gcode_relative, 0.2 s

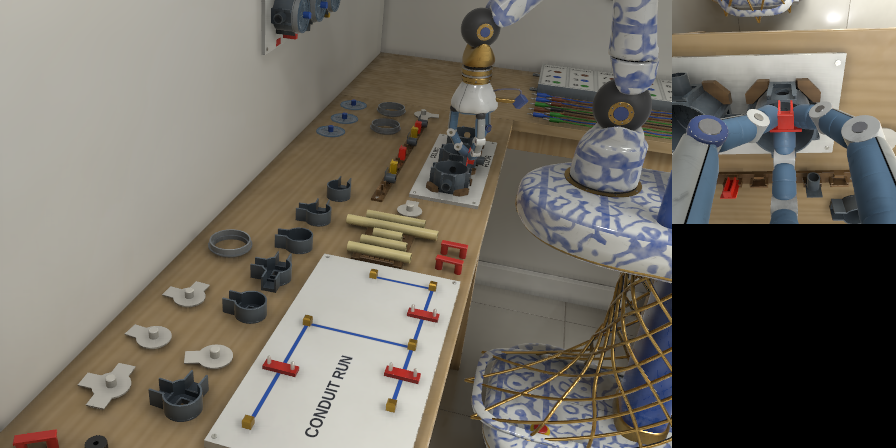R 341 105 95, -6 0 -100, 54 84 -3, 6, tips 0 -12 146, 12 8 146, -6 4 146. Base. Camera 255 1476 655, 22 -84 -49, -96 -28 5

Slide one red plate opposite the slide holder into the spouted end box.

G91 G1 X-4.5 Y-1.7 Z-5.4 A0.0 B0.0 C0.0 S0.0
